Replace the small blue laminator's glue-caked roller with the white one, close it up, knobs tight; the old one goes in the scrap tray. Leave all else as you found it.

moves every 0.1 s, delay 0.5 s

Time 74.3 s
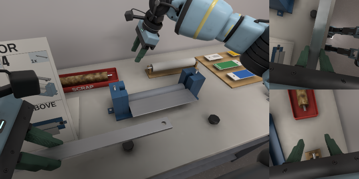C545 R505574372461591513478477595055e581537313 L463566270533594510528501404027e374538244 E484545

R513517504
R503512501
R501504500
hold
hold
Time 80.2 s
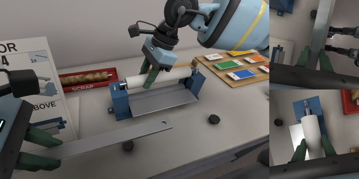C545 R508573327466594490472501596039e597536307 L463566270533594510528501404027e374537244 E484545

R501504500
R501504500
R500504500
R500504500
R500504499
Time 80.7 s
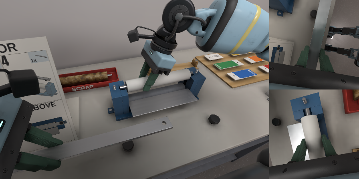C545 R508576327467594490472501596039e597537307 L463566270533594510528501404027e374537244 E484545

R501504499
R501504500
R500504500
R500504500
R501504500
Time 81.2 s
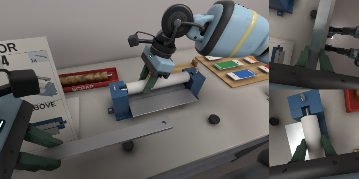C545 R508579327467594490473501596039e597539307 L463566270533594510528501404027e374537244 E484545

R501504500
R500498500
hold
hold
hold
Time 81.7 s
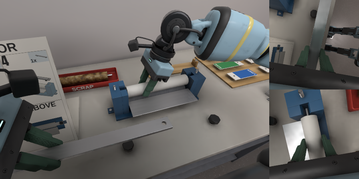C545 R508582326467594490472501596039e597540307 L463566270533594510528501404027e374537244 E484545

hold
hold
R501500500500500500515
hold
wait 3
R500493499
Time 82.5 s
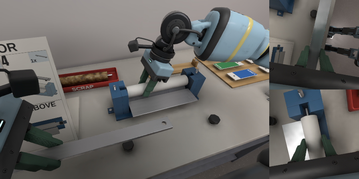C545 R508583327467594490472501596039e597540307 L463566270533594510528501404027e374537244 E484545

R500483499
R502471500
R504461499501500500500
R517462496
R533473494502500501500
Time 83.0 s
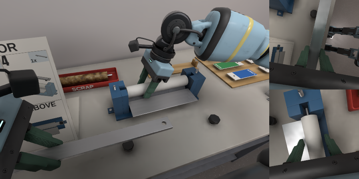C545 R508583327467594490472501596054e598541307 L463566270533594510528501404027e374537244 E484545

R544484493503500501500 L505498505
R548491492503500501500e541499474 L510497513
R549495492503500501500 L517496523
R549496491502499501500 L523494531
R549496492502499500500 L527493536
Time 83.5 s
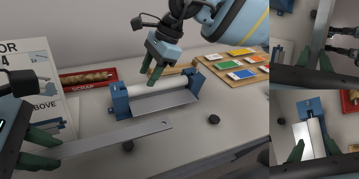C545 R511567326467594491473500596054e599534306 L463566270533594510528501404027e374537244 E484545

R549495492503500500500 L528492538
R548495491503500500500 L528492539
R549495491503500501500 L529492539
R548496491503500501500 L529492539
R545496492502500500500 L529492539e535491520
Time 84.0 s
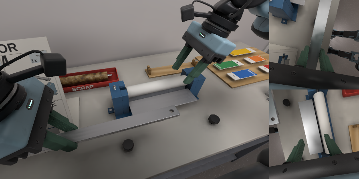C545 R534561322465594496473494596054e621535291 L469565277533594510528500404027e381536253 E484545

R536496493502500500500 L528492539e536491518
R525497496 L528493539e537493517
R514499498 L527499538e536497515
L524507536e534501513
L517511529
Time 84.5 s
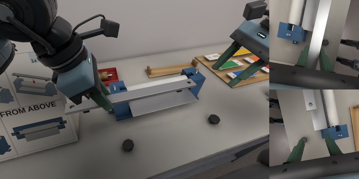C545 R561559316463593501473488595054e637539270 L484561298532594510528500404027e400533268 E484545

L510510519
L505507509
L502503503501500499500
hold
hold
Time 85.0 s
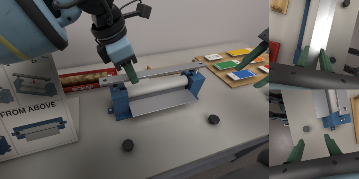C545 R576558314463593503473486595054e641541261 L501560321532594509528500404027e420531276 E484545

hold
L500500500
L500503500
L500505500
L500505500
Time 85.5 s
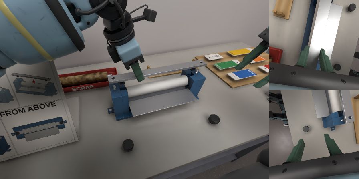C545 R575557314463593503473486595054e641541261 L504564326533594510528501404027e425532277 E484545

L499505499
L499505499
L500505500
L501505500
L501505500
L500505500
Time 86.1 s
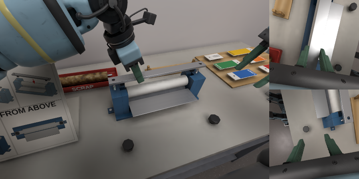C545 R575557314463593503473486595054e641541261 L504565326533594510528501404027e424533277 E484545

L500505500
L500505500
L500505500
L500505500
L500505500
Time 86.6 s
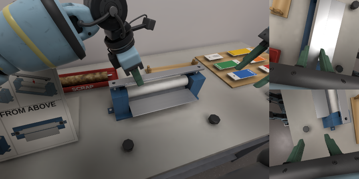C545 R575557314463593503473486595054e641541261 L504569326533594510528501404027e424535278 E484545

L500505500
L500505500
L499504500501499500500
L500499500500500500500
hold
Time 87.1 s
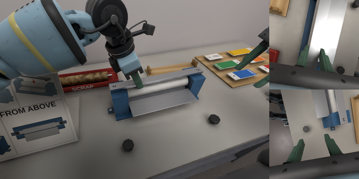C545 R575557314463593503473486595054e641541261 L504572326533594510528501404027e423537278 E484545

hold
hold
hold
hold
L500500500500500500525
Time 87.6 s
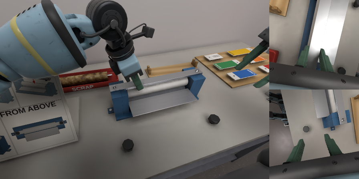C545 R575557314463593503473486595054e641541261 L504573326533594511528501404027e423538278 E484545

hold
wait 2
L499497500
L500488500
R499501499500499499500 L499478496500498501500
R497505497500498498500 L496472486499495502500
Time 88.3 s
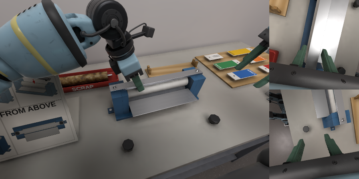C545 R575557314463593503473486595054e641541261 L504573326533594511528501404047e423538278 E484545

R495510494501496496500 L493473474498492504500
R491514491501494494500 L490484462496489505500
R489518489501492493500 L488496456495486506500
R488521489501491492500 L487503455495485507500
R488523488501490491500 L489508457495485507500
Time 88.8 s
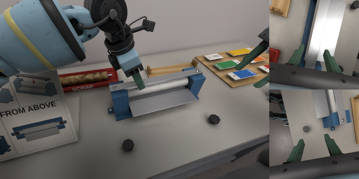C545 R575557314464593503472486595054e641541261 L504568325532594511529501404052e423535277 E484545

R490524490501491490500 L491514462494485506500
R492525492501491490500 L493522468494485506500
R494526494501490491500 L496529473494485507500
R497526496501490491500 L498534478495485507500
R500524498501492492500 L500538483495486506500
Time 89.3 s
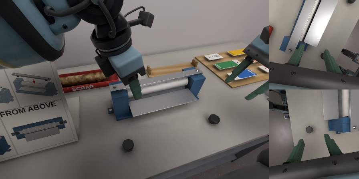C545 R570566309474597501459488590054e640541264 L498561305521597511549499413052e416526274 E484545

R501521499500493494500 L501537487495487505500
R501515500500495495500 L501528491497491504500
R501509500501497497500 L501517495498495503500
R500504500 L500508498
L500502499500499500500
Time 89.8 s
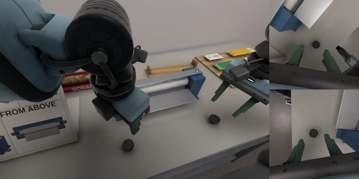C545 R567578305490600499443495582054e637542271 L495572290508599506570499429052e415527274 E484545

L500500500
hold
hold
R501505500500499500500 L500504500500498500500
R501511500500498500500 L500509501500495500500
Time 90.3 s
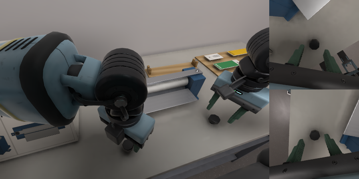C545 R567587304500600500435500576054e636544273 L495587284499600501582501442052e418532276 E484545

R500514501499497500500 L500513501500492500500e499502500
R500514501499497500500 L501515501500491500500
R500515501500497500500 L500516501500491500500
R501515500500496500500 L500516501500491499500
R501512501500497500500 L500512501500493499500
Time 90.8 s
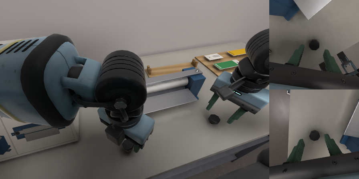C545 R567588304500600500434500575054e636544273 L495588284499600501583501445052e418533276 E484545

R500510501500498500500 L500508501500495500500
R500506500 L501504500
L501502500500499500500
hold
R500500500500500500468 L500500500500500500470
